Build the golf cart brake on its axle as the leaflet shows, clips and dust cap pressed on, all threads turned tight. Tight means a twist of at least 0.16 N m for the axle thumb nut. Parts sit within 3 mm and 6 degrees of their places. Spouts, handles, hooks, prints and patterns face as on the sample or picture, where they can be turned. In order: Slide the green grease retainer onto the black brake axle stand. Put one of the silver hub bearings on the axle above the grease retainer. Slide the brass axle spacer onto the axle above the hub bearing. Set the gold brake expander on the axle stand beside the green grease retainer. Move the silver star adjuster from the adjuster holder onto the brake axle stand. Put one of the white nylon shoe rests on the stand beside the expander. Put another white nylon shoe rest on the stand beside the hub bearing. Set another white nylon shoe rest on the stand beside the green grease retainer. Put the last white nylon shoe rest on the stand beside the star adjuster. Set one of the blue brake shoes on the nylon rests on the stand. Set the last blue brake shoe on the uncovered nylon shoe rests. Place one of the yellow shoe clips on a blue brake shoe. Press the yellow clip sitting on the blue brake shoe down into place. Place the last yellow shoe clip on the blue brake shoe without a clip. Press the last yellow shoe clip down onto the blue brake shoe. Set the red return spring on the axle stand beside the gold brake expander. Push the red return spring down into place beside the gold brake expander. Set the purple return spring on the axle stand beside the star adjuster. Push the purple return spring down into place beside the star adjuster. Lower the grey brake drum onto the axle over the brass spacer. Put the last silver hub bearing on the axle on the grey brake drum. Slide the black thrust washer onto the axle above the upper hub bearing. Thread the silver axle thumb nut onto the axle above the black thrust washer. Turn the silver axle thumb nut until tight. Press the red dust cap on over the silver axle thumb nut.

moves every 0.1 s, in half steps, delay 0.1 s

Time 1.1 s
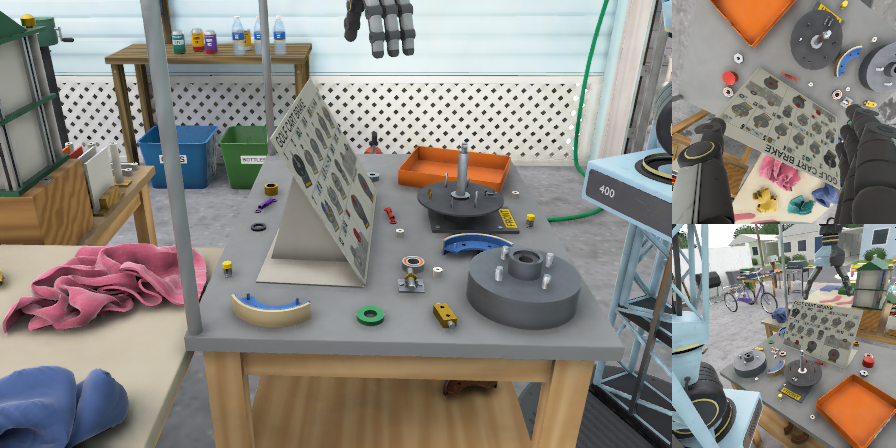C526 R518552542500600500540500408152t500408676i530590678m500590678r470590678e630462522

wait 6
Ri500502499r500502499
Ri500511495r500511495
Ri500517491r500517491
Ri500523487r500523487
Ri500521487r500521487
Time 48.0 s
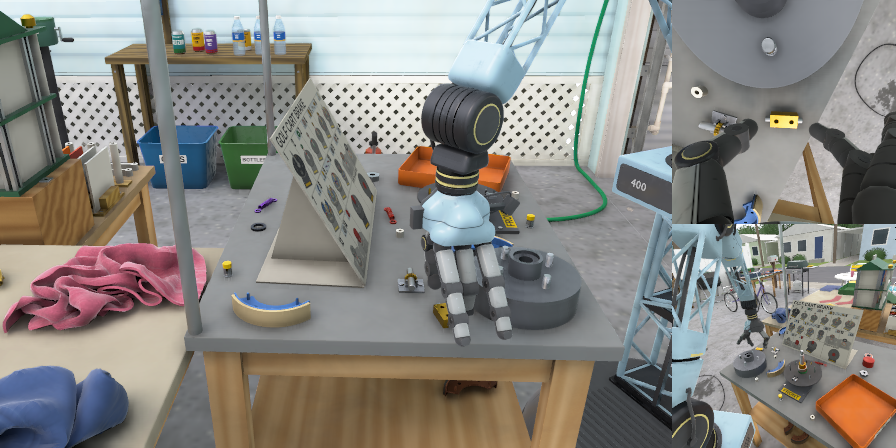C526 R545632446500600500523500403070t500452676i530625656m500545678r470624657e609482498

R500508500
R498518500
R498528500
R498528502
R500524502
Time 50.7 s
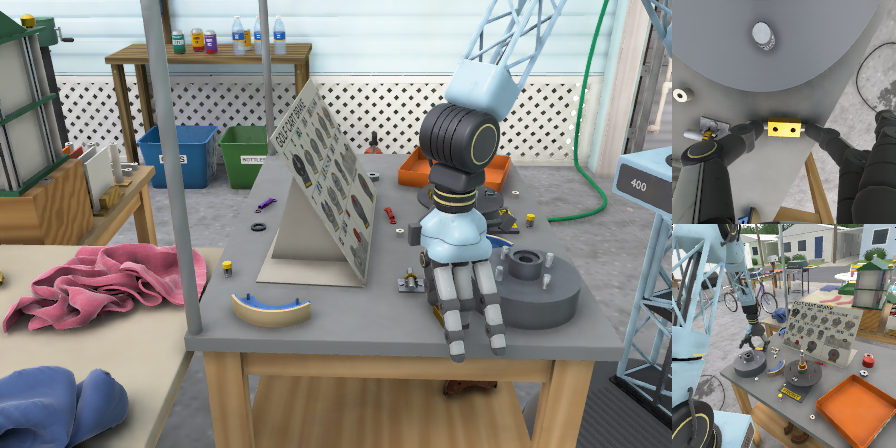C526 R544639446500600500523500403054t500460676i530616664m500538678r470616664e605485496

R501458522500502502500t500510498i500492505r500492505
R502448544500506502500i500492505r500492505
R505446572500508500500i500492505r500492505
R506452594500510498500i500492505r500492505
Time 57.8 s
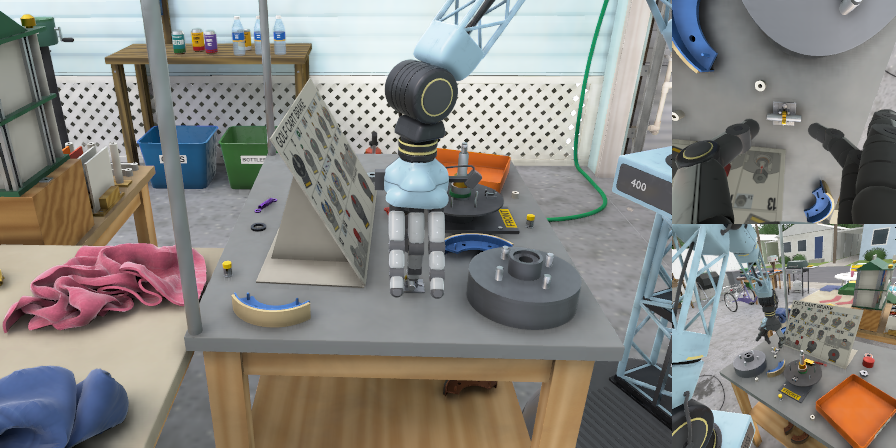C526 R533630470500600500495500400067t500454676i530617663m500544678r470622659e608481507

R500506500
Ri500505496
R500502500
hold
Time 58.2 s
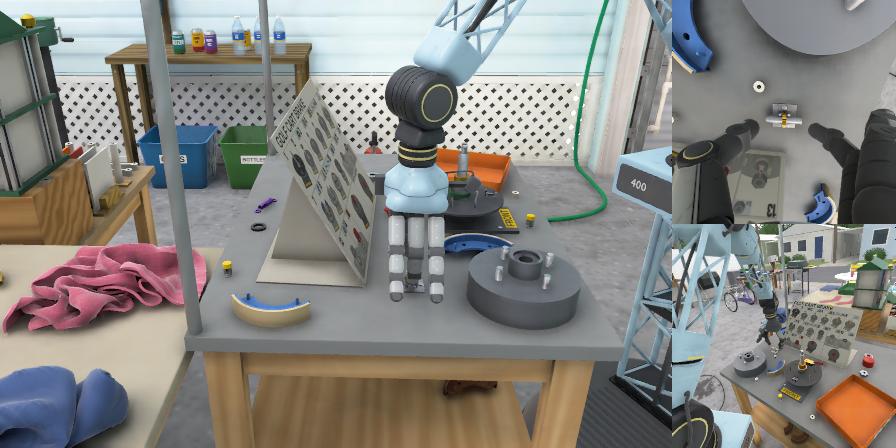C526 R533631470499600500496500400067t500454676i530617664m500544678r470622659e608481507

Ri500505496
Ri500505496
hold
hold
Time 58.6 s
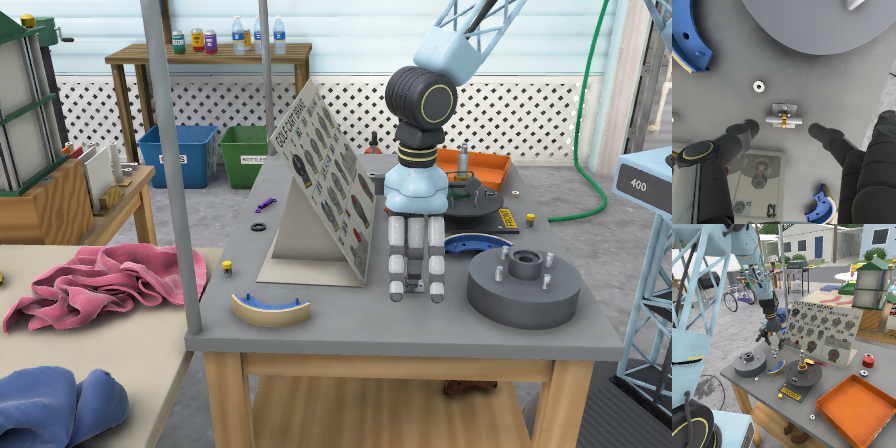C526 R533631470499600500496500400067t500454676i530623659m500544678r470622659e608481507

R502508500
R502518500498498500500
R500526500
R500528500
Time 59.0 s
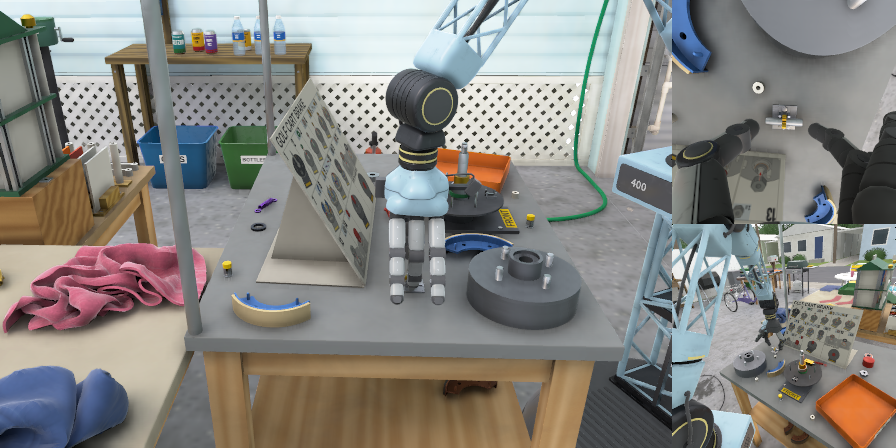C526 R534634470499600499496499400067t500454676i530625657m500544678r470622659e606483507

R500524500
R500516500
hold
R502502500
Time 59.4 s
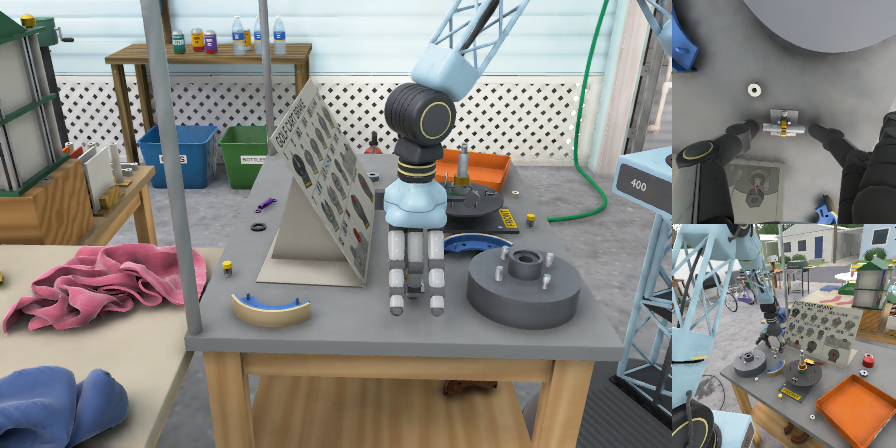C526 R533638470500600499496499400067t500454676i530625657m500544678r470622659e604484506

hold
hold
Rt500502500m500498500r500503498
Rt500505500m500495500
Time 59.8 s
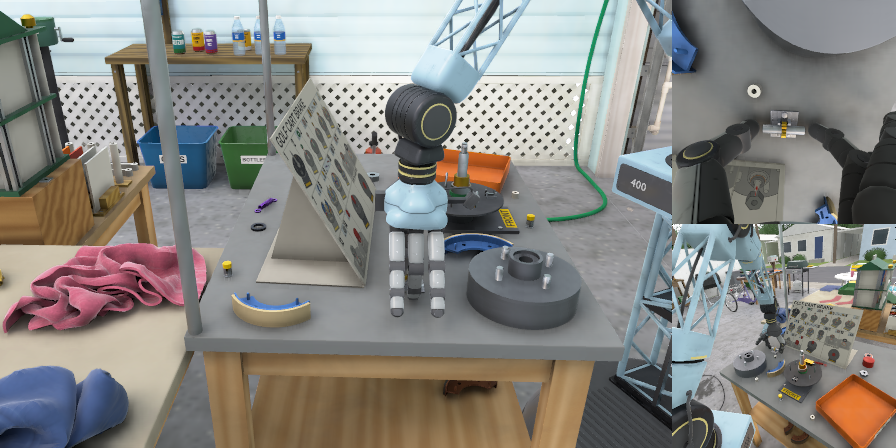C526 R534638470499600499496499400066t500454676i530625657m500544678r470623659e604484506

hold
Rt500505500m500495500
Rt500505500m500495500
Rt500505500m500495500
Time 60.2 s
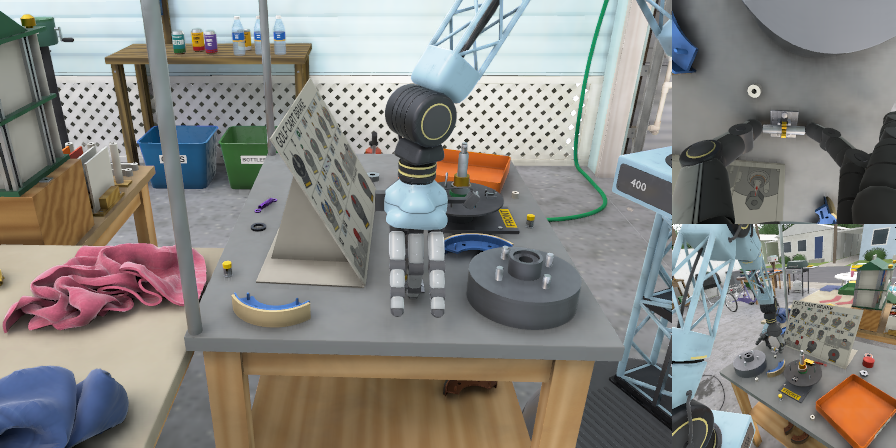C526 R534638470499600499496499400056t500459676i530625657m500538678r470625657e604484506

Rt500501500m500499500
Rt500503499i500498502m500494499r500498502
Rt500507498i500494505m500488497r500493506
Rt500510498i500493506m500484497
R500498500i500493506m500485497r500492506
R500488500t500510498i500492506m500485497r500492506
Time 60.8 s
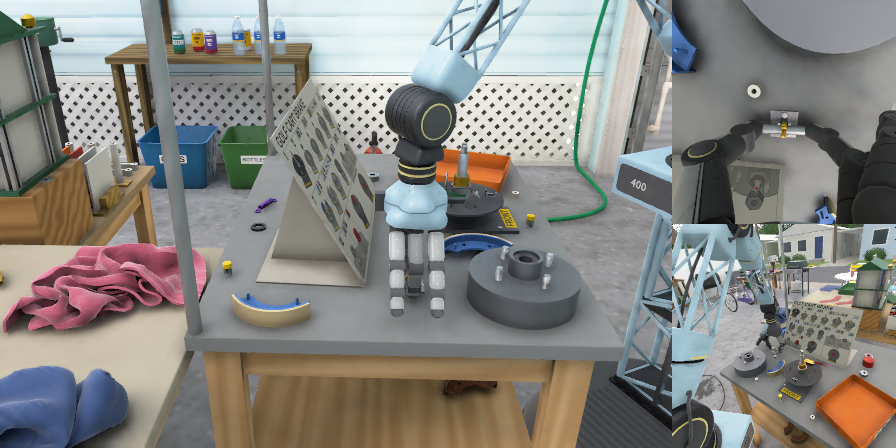C526 R534638470499600499496499400053t500460676i530619662m500537678r470619662e604484506

R502476502t500511498i500492506r500492506
R512458510i500492506r500492505
R525448523i500492505r500492505
R546446542i500493504r500492505
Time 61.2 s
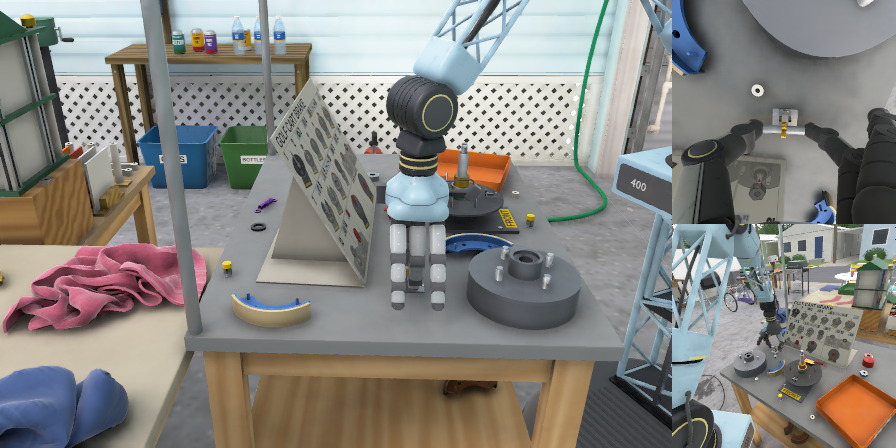C526 R535632471499600499496499400053t500461676i530611668m500537678r470609668e610480509

R566454559t500510498i500497502r500492505
R575462567i500495503r500492505
R579468569
R579474569i500497502r500496502
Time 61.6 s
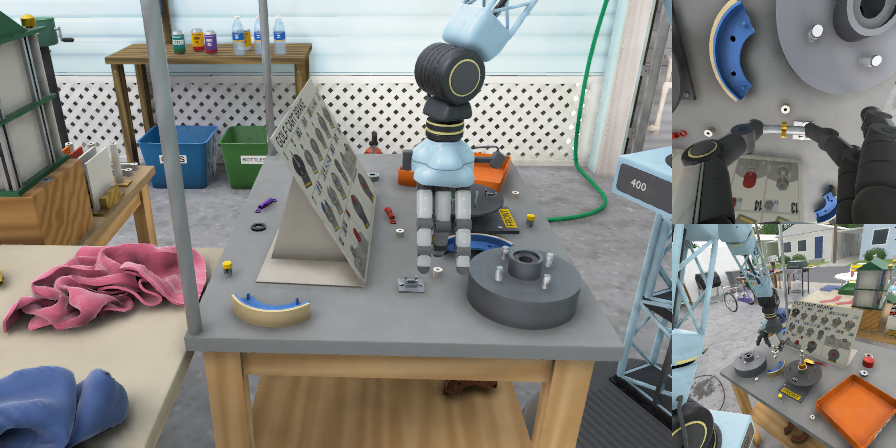C526 R549623483499600499497499400053t500461676i530605672m500537678r470600674e626470515

R577476573i500498501
R575476577
R571476579i500500499r500498500
R565476585i500499500
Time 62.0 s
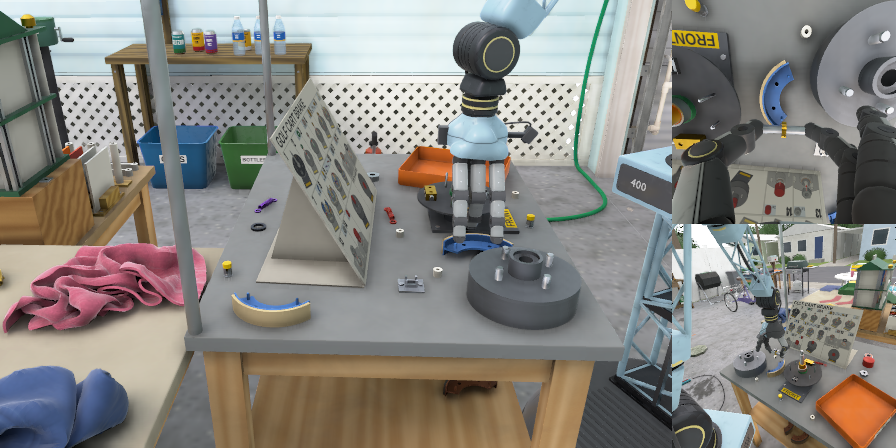C526 R565618499499600499497499400053t500461676i530601674m500537678r470597676e644463520

R557476588i500498501r500498501
R546478594i500495502
R538480598
R530492597
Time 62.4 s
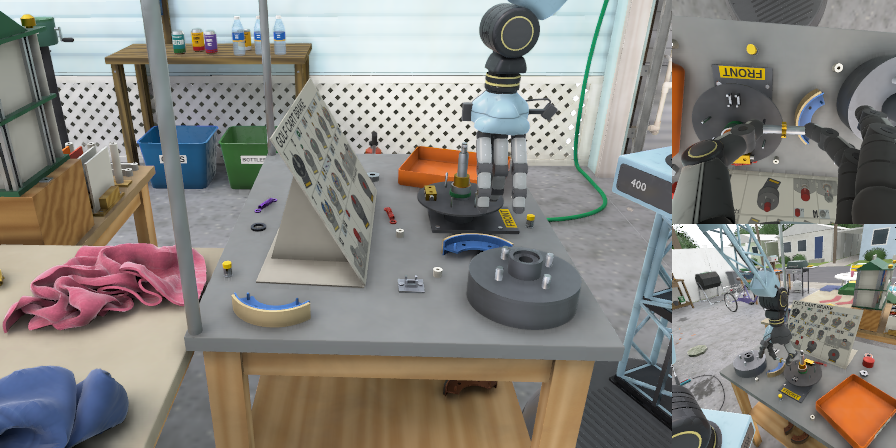C526 R576613518499600499497499400053t500461676i530598675m500537678r470595676e657460522

R523506587i500497501r500499500
R514524559502502498500
R507534530
R502532510
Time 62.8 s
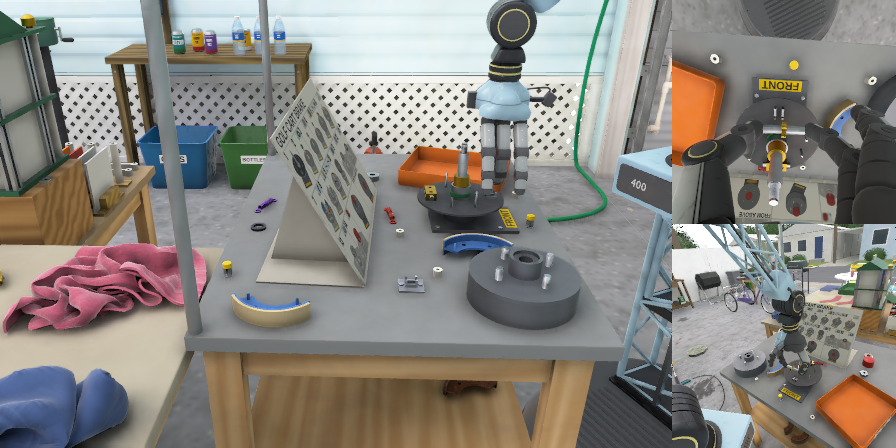C526 R581616534499600499496499400053t500461676i530595676m500537678r470594677e656460525

R500524502
R500516500
R500510500
R500506500
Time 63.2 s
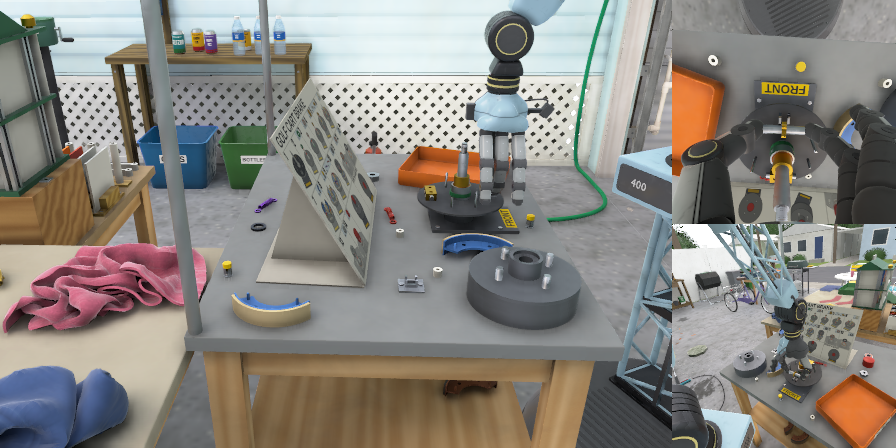C526 R581621534500600500496500400053t500461676i530595676m500537678r470594676e652461526

hold
hold
hold
R500500500
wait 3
R504498498500498500500
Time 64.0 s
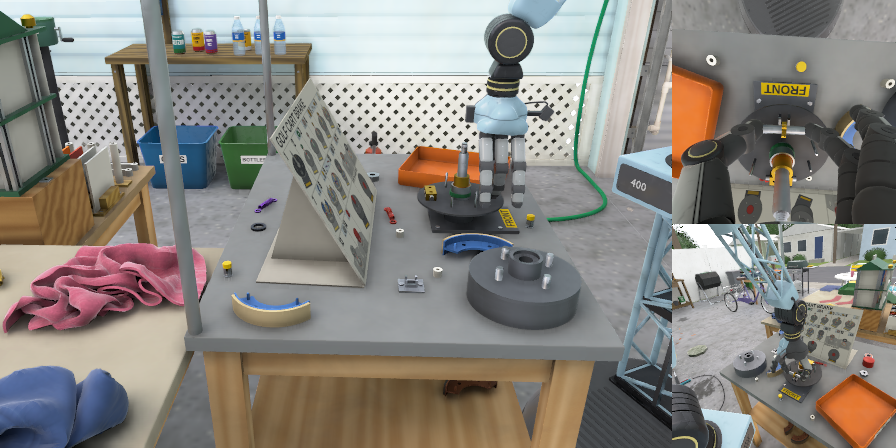C526 R581621534500600500496500400053t500461676i530595676m500537678r470594676e652461526

R508498498498498500500
R508502498
R504510500
R500514500
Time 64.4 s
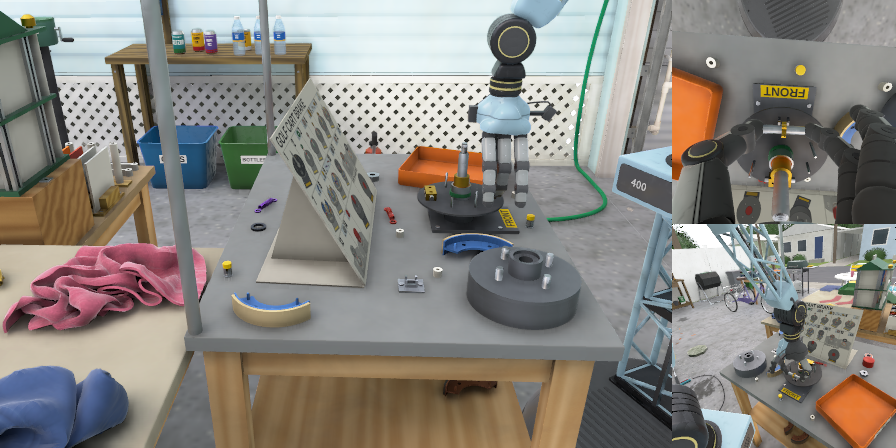C526 R582622534500600499497499400053t500461676i530595676m500537678r470594676e652461526

R500512500
hold
hold
hold
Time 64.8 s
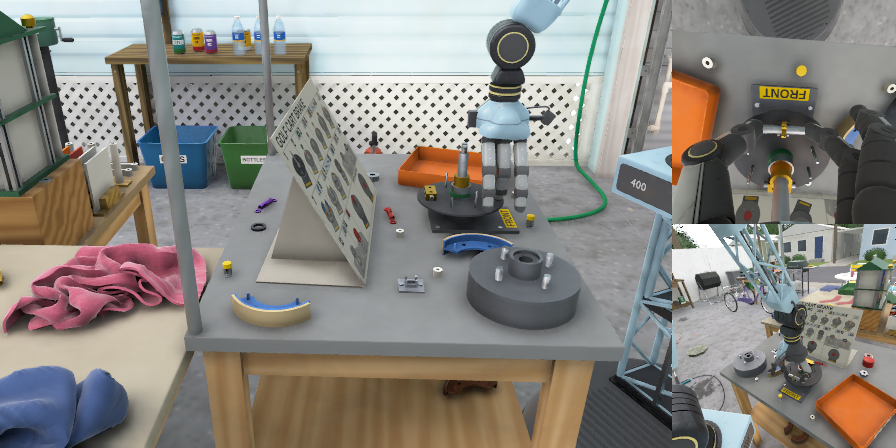C526 R582624534500600499497499400053t500461676i530595676m500537678r470594676e650461527

R500500500t500505499m500492498
Rt500499500m500499500
Rm500501500
Rt500499500
Rt500499500m500501500
Rt500499500m500501500
Rt500496500m500504500
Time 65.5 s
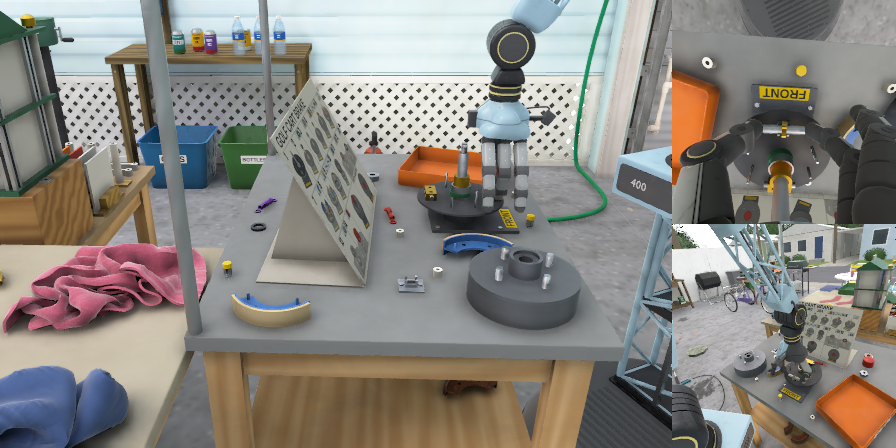C526 R582624534500600499497499400057t500459676i530595676m500539678r470594676e650461527

hold
Ri500506497r500506497
Ri500516492r500516491
R500494500i500517491r500517491
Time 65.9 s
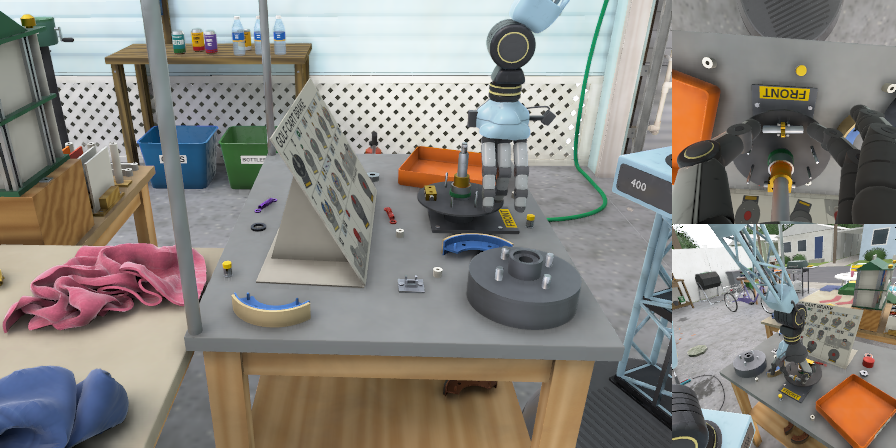C526 R582624534500600499497499400063t500456676i530600674m500542678r470599674e650461527

R500482500i500516490r500516490
R490466500t500504500i500518487m500497500r500518487
R470450499t500507500m500493500
R442452498t500510500m500490500
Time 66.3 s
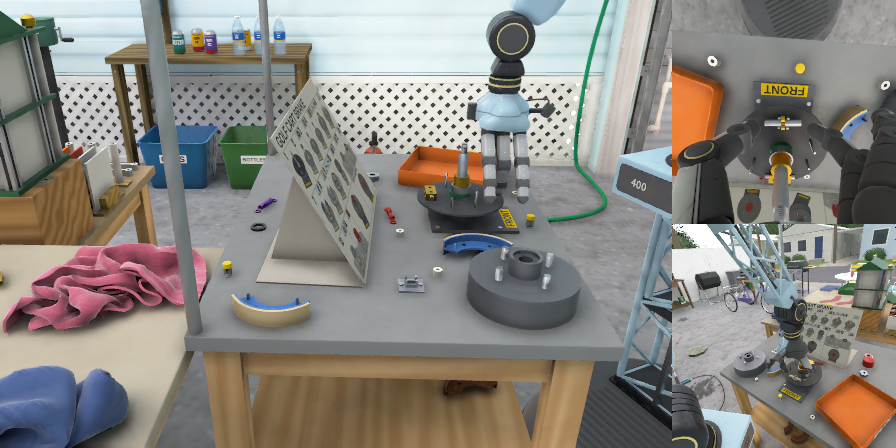C526 R580617534499600499497499400059t500458676i530621660m500540678r470621660e655460525

R414470499500498500500t500512500m500488500
R396490498t500512500m500488500
R390500496502498498500t500501500m500499500
R392502486t500504499i500498502m500494498r500498502
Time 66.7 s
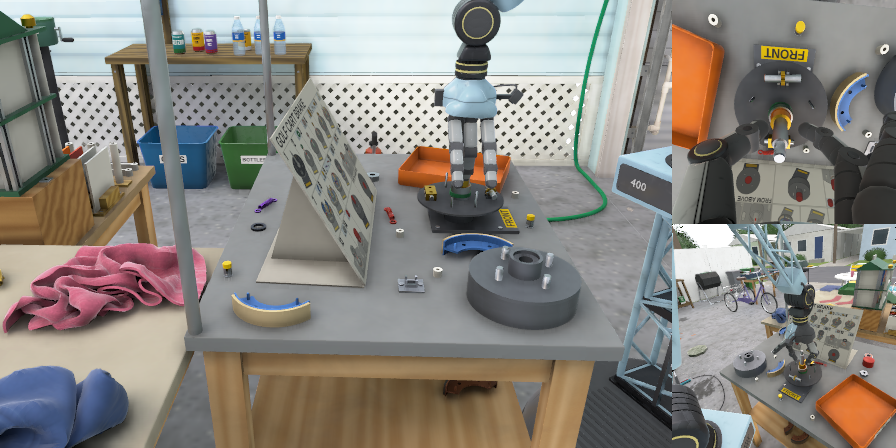C526 R559613533500600499498499400036t500469676i530624657m500528678r470624657e642464528

R395504476500498502500t500501500i500500499m500499500r500501499
R403508460t500505500m500496500
R418514441500498502500m500497501r500501499e434528495
R437532433t500501500m500501500e436530492
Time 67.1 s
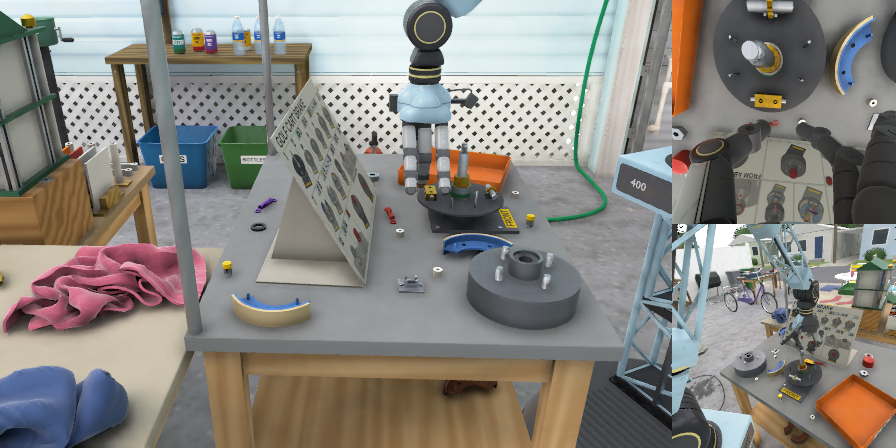C526 R539615525501600499499499400031t500471676i530620661m500526678r470625657e626470528

R458558448t500504499i500503497m500494499r500498502
R479570469t500501500i500505496m500499500r500501500
R492560488500498502500t500502500m500497500r500500501
R500542496t500505499i500503498m500493498r500497503
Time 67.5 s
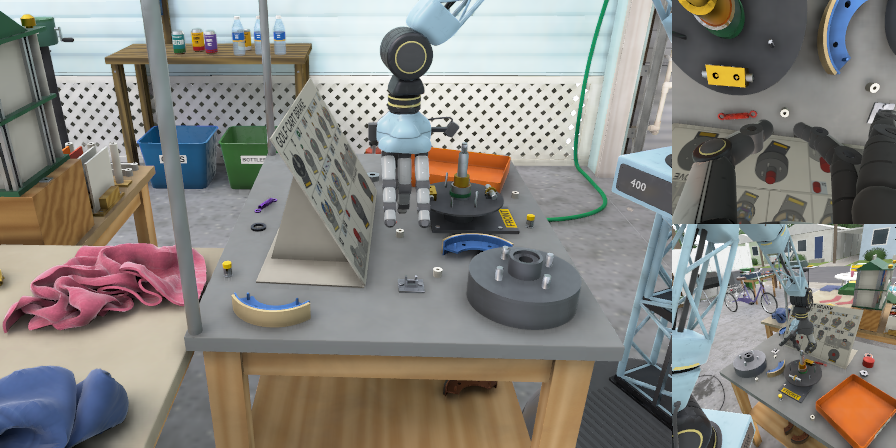C526 R533627517501600500500500400027t500473675i530621660m500523678r470625657e614477527

R502528500t500499500i500504497m500499500r500499500
R502520502t500500501m500501501r500501499
R500514502t500499501
R500508500m500503501
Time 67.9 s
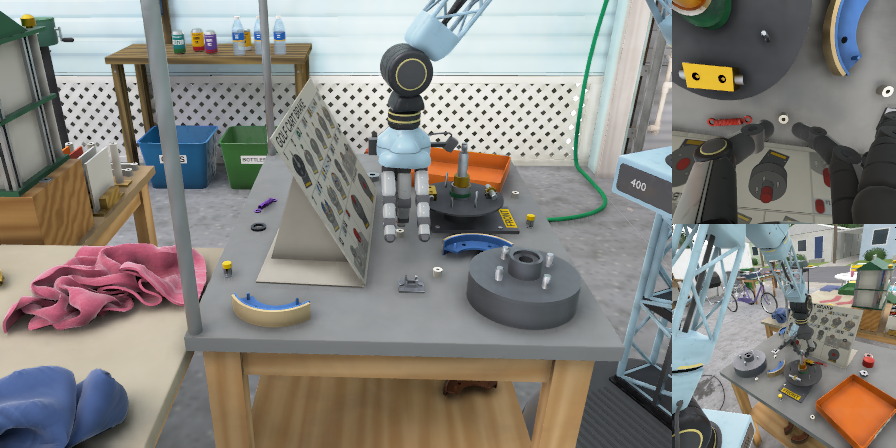C526 R533632517500600500500500400025t500474676i530624658m500522678r470621660e611479527

R500504500r500505496
Rm500501500
Rr500503497
R500500500
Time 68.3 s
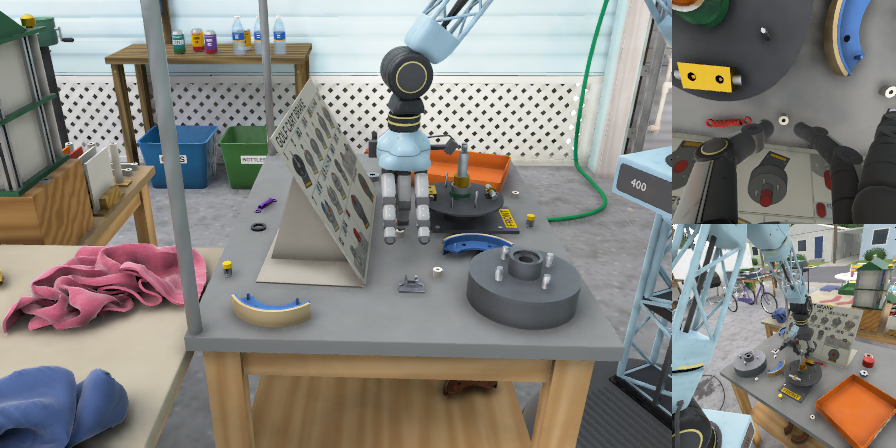C526 R533633517500600500500500400026t500474676i530624658m500524678r470625657e611479527

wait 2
R500508500
R502516500502502500500
R502524500
R500528500
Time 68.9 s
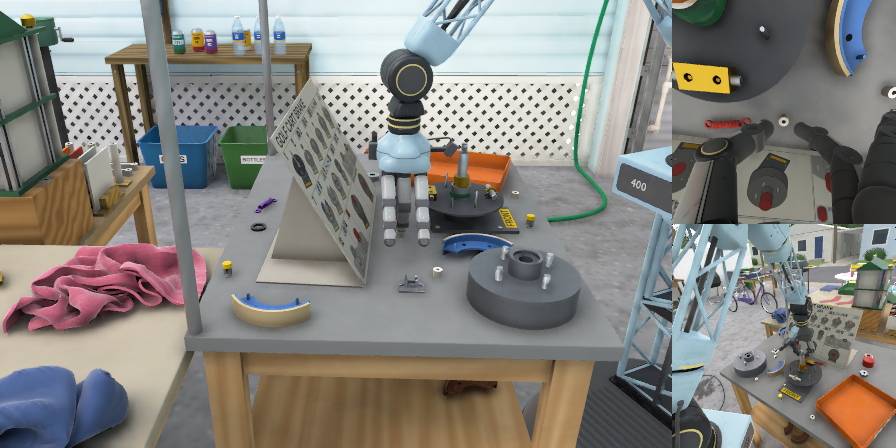C526 R533635517500600500499500400026t500474676i530624658m500524678r470625657e609480527

R500524500
R500516500
R500506498
hold
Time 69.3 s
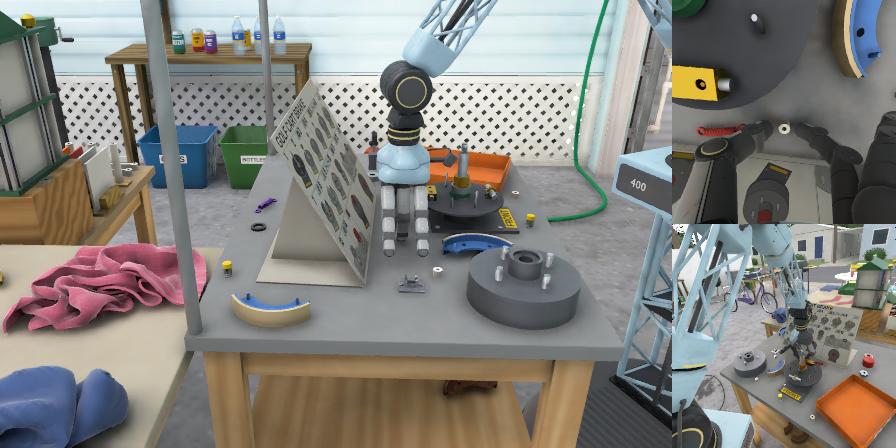C526 R533639517500600500499500400026t500474676i530624658m500523678r470625657e607482527

R500502500
hold
Rt500502500m500498500
Rt500505500m500495500
hold
Rt500506500m500495500
Rt500506500m500495500
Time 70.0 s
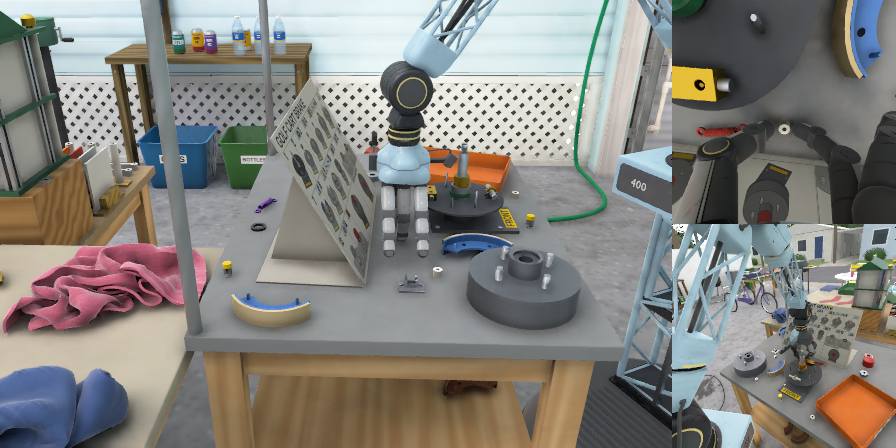C526 R533639518500600501499501400019t500477676i530624658m500519678r470625657e607481526

Rt500506500m500495500
Rt500506500m500495500
Rt500502499m500497499r500499501
Rt500505498i500498502m500492497r500494505
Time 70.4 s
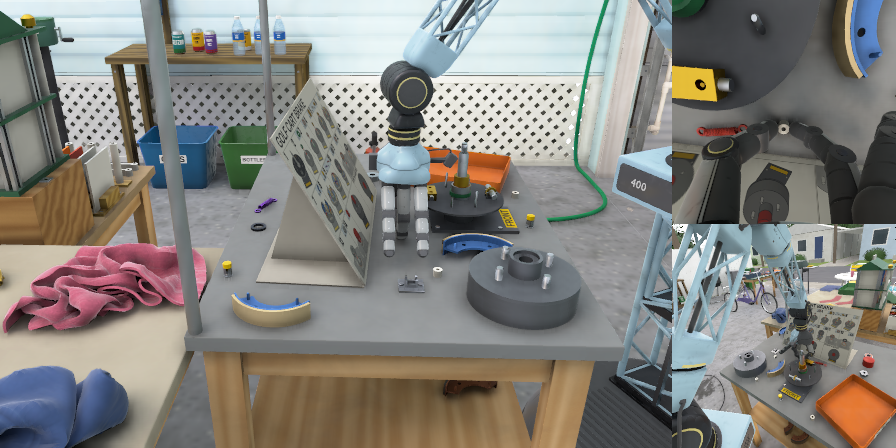C526 R533639518500600501499501400012t500481677i530624658m500517679r470625657e607481526

Ri500493505m500492496r500493506
R500502500t500507498i500491507m500491497r500493506
R500490500i500492506r500492506
R502476500i500492506r500492506
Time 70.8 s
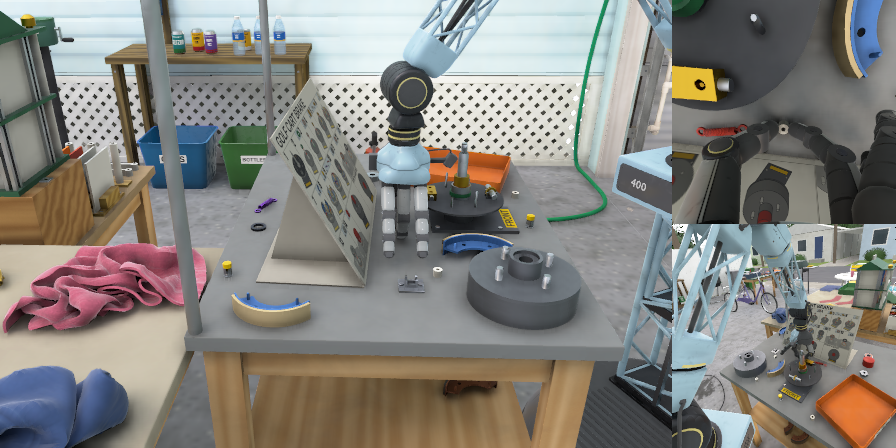C526 R533639518500600501499501400011t500481676i530616664m500516678r470618663e608481526

R512452502500492500500i500492505r500492506
R526434503500486500500i500492505r500492505
R550426508498482500500i500493504r500493505
R573426515498480500500i500493504r500495503
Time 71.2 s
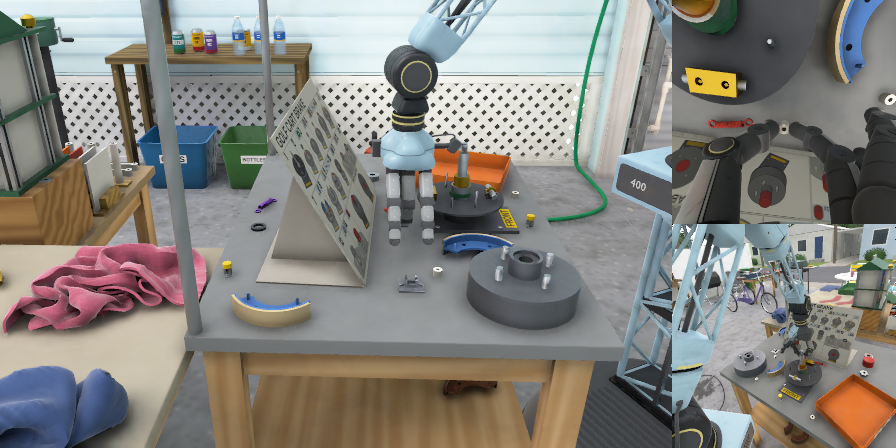C526 R537628518499600501506501400011t500482676i530607670m500516678r470608669e619474528

R585432517500478500500i500494503r500495503
R585442515500478498500r500498501
R570466513500480498500r500498501
R552488510500484498500
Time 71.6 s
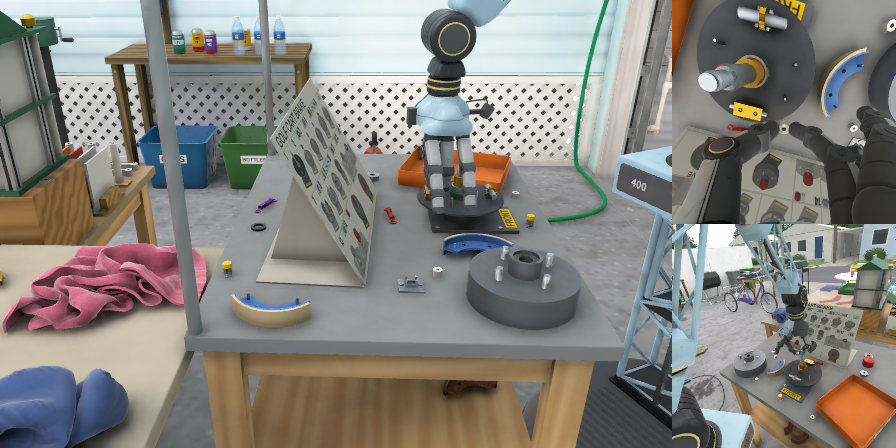C526 R554615521499600500521500402011t500482676i530601673m500516678r470604672e639465527

R528508505
R510518502
R500518502500500498500r500498501
R498512500
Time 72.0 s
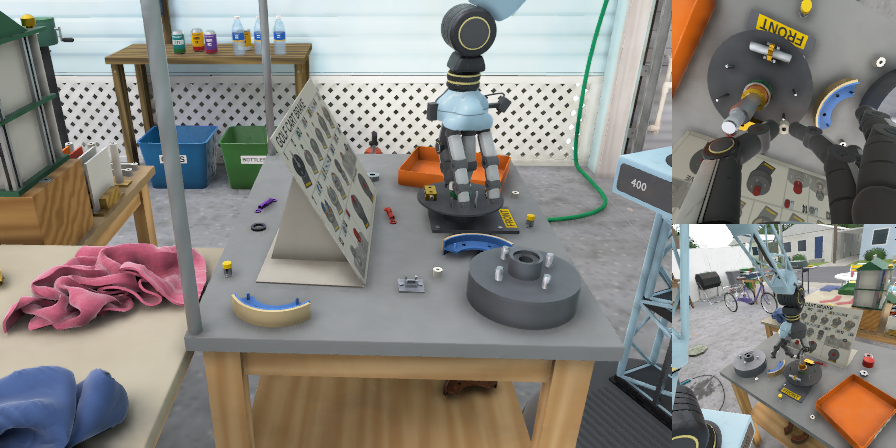C526 R559617522499600500527500404011t500482676i530600673m500516678r470603673e640465528

R500506500
R500504500
hold
hold
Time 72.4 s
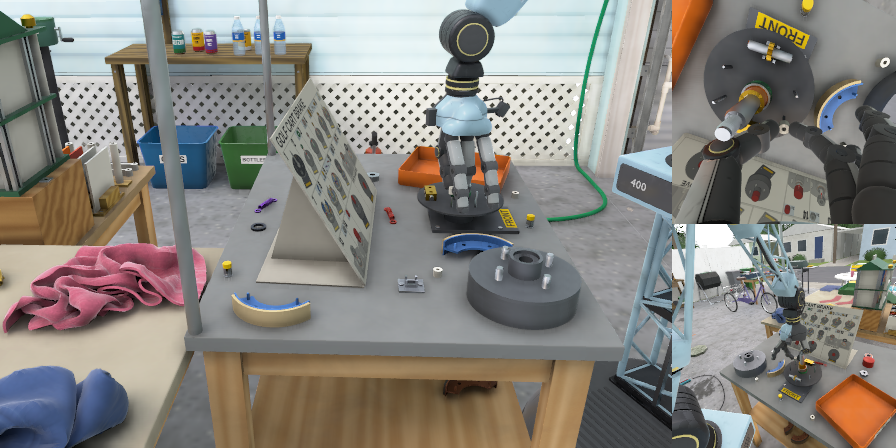C526 R559618522500600500527500404011t500482676i530600673m500516678r470601673e639465528

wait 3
R500508500
R500514500502498500500
R500516500
R500516500
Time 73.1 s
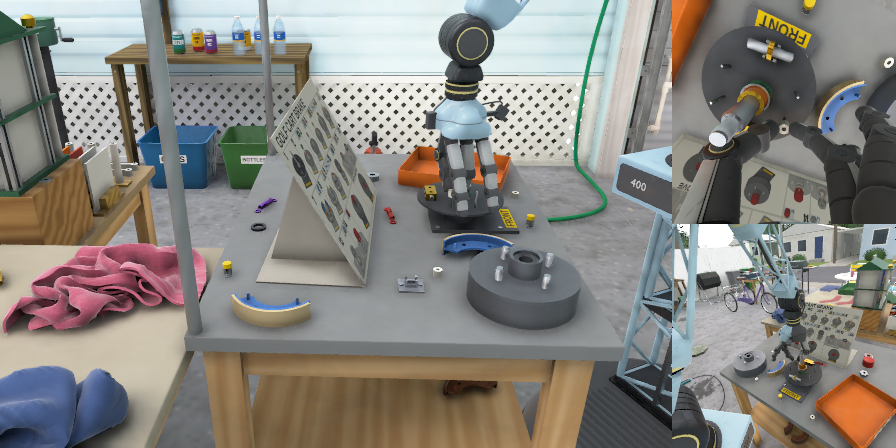C526 R559620522500600501528501404011t500482676i530600673m500516678r470601673e637466528

R500520500
R500524500
R500520498
R500516500
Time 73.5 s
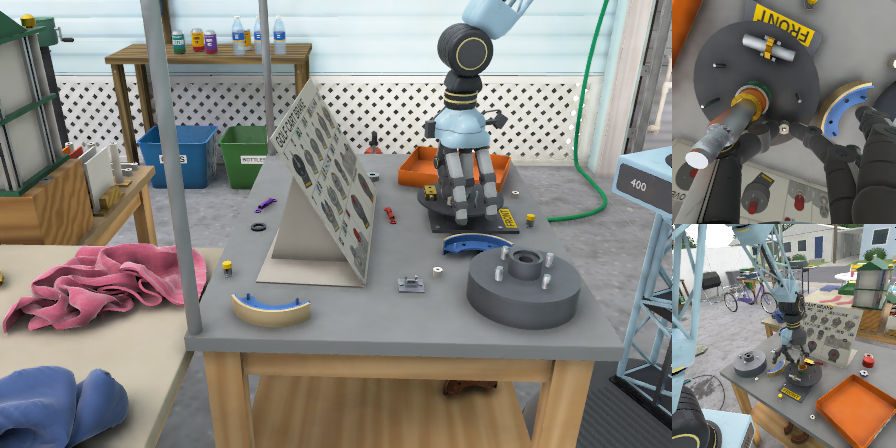C526 R559625522500600501528501404011t500482676i530600673m500516678r470601673e633467528

R500508500
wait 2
Rt500503499m500495499
Rt500501500m500499500
Rt500499500m500501500
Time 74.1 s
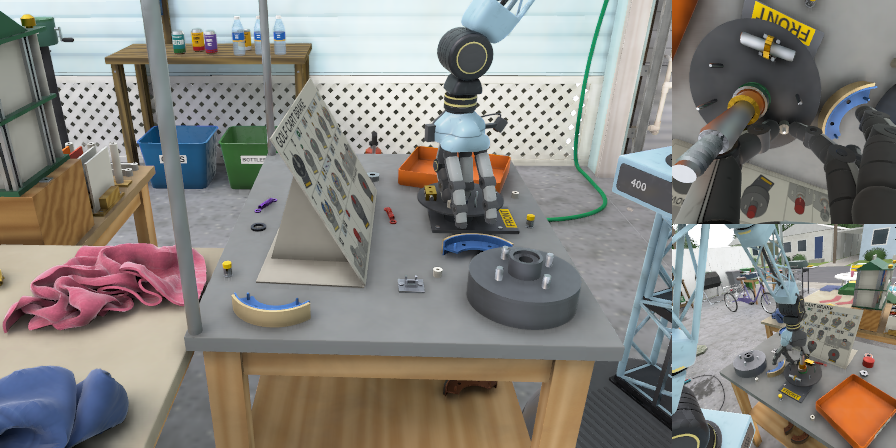C526 R559625522500600501528501404011t500482676i530600673m500516678r470601673e633467529

Rt500499500
Rt500498500m500501500
Rm500502500
Rt500494500i500502499m500506500r500502499
Rt500494500i500513493r500512493
